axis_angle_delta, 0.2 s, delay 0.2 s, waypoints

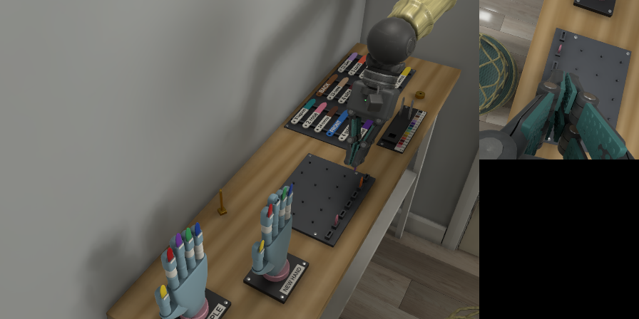R 492 125 122, -10 43 -90, 97 22 -1, 2. Camera 107 793 791, 55 -50 -67, -70 -72 -3

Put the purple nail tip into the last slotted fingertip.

position: -0.7 8.6 5.9; rotation: 0.70 -0.17 0.69 0.5; gripper: 0.0
